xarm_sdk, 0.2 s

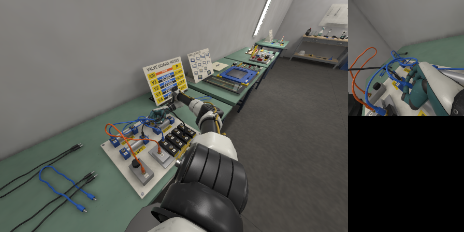R 342 -480 89, -23 91 -34, 97 24 0, 2, tips 14 34 107, 19 56 107, 7 45 62, -10 43 55, -22 42 51. Base. Head -64 40. Camera 47 -83 588, 30 -68 -66, -90 -43 4
arm.set_servo_cartesian([342.2, -480.3, 89.2, -179.9, -70.1, 103.9])
arm.set_gripper_position(17)
arm.move_thumb(14.3, 33.7, 106.8)
arm.move_index(18.7, 55.8, 107.2)
arm.move_middle(6.7, 45.4, 61.7)
arm.move_ring(-9.8, 43.5, 55.1)
arm.move_little(-22.5, 41.6, 50.6)
base.move(0.0, 0.0, 0.0)
head.move(-64.4, 40.4)

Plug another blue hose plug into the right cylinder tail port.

arm.set_servo_cartesian([340.0, -473.4, 91.3, -180.1, -70.1, 104.0])
arm.set_gripper_position(5)
arm.move_thumb(15.9, 42.9, 102.7)
arm.move_index(21.8, 44.4, 99.2)
arm.move_ring(-10.4, 42.8, 55.3)
arm.move_little(-22.2, 41.6, 50.9)
